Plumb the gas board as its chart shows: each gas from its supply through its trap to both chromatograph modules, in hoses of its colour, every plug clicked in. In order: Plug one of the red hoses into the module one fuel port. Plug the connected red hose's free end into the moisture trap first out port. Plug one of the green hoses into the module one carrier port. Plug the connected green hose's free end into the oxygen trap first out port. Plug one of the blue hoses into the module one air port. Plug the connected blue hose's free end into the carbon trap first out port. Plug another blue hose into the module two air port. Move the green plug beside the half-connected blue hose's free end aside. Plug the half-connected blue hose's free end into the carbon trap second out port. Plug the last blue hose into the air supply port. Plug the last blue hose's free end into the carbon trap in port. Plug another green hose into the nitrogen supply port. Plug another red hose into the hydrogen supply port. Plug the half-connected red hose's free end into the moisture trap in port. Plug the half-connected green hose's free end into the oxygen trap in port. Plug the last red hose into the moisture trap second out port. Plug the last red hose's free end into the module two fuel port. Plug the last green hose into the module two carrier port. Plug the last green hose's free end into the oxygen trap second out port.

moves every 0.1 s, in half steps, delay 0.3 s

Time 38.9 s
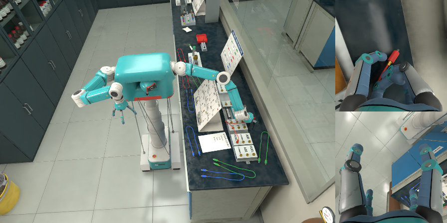C548 R405762484499600501600501503126t500427623i572500623m500572623r428500623e340734498 L637842526560571536553431549000t500486599i517500624m500517576r484500624e576755552

hold
hold
Lm500505501
Lm500505502
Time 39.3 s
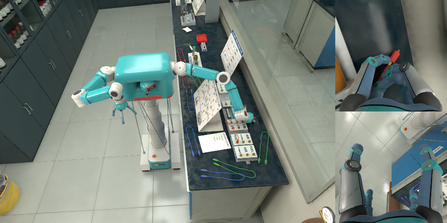C548 R405762484499600501600501503126t500427623i572500623m500572623r428500623e340734498 L637842526560571536553431549000t500486600i511500623m500517576r490500624e576755552

hold
Lm500504503
hold
Lm500504504
hold
Li496500500m500503504r504500499
Lm500503505r504500500
Li495500500
Li493500499r506500499
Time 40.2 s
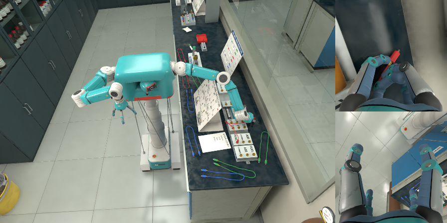C548 R405762484499600501600501503126t500427623i572500623m500572623r428500623e340734498 L637842526560571536553431549000t500486599i511500623m500517577r490500624e576755552

Li491500497r508500497
Li490500496r509500496
Li489500494r510500493
Li490500493m500503505r511500493
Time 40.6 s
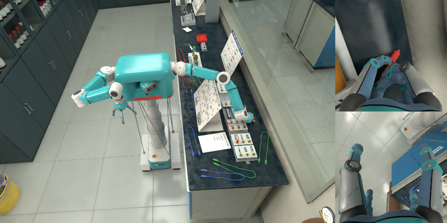C548 R405762484499600501600501503126t500427623i572500623m500572623r428500623e340734498 L637842526560571536553431549000t500486600i508500625m500517577r491500625e576755552

hold
hold
hold
L497498503
